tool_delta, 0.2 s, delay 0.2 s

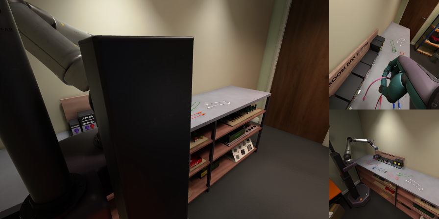R -318 153 919, -20 94 28, 81 0 59, 0, tips 18 36 106, 20 49 107, 6 45 63, -10 43 56, -22 41 51. Base. Camera 515, -1 38 92, 100 3 0

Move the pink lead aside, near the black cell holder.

R500502500500500500501t501512494i502489493m500500500r499500500l500500500 B500455500
